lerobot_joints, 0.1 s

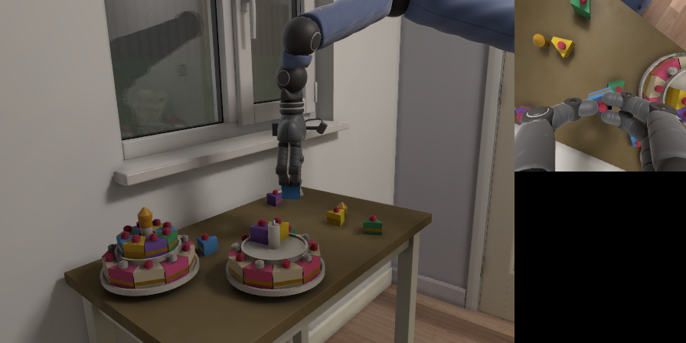R joints 118 38 -121 107 -70 17 69, 750 -225 142, 0 2 -100, 5 100 2, 5, tips 0 -15 158, 15 12 160, -15 13 160. Torso joints 592. Base. Camera 595 790 441, 23 -94 -25, -97 -23 -4
{"j1.pos": 118.4, "j2.pos": 37.7, "j3.pos": -121.2, "j4.pos": 107.4, "j5.pos": -70.2, "j6.pos": 17.3, "j7.pos": 69.3, "grip.pos": 3, "thumb_x.pos": 0.0, "thumb_y.pos": -15.0, "thumb_z.pos": 158.2, "index_x.pos": 15.2, "index_y.pos": 12.4, "index_z.pos": 160.2, "middle_x.pos": -15.2, "middle_y.pos": 12.9, "middle_z.pos": 160.1, "t1.pos": 591.8, "forward.pos": 0.0, "left.pos": 0.0, "turn_left.pos": 0.0}

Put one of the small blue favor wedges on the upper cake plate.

{"j1.pos": 118.6, "j2.pos": 33.9, "j3.pos": -119.7, "j4.pos": 108.3, "j5.pos": -69.1, "j6.pos": 18.4, "j7.pos": 65.0, "grip.pos": 0, "thumb_x.pos": 0.0, "thumb_y.pos": -12.2, "thumb_z.pos": 156.8, "index_x.pos": 15.2, "index_y.pos": 10.4, "index_z.pos": 159.4, "middle_x.pos": -15.2, "middle_y.pos": 10.0, "middle_z.pos": 158.7, "t1.pos": 592.8, "forward.pos": 0.1, "left.pos": 0.0, "turn_left.pos": 0.0}
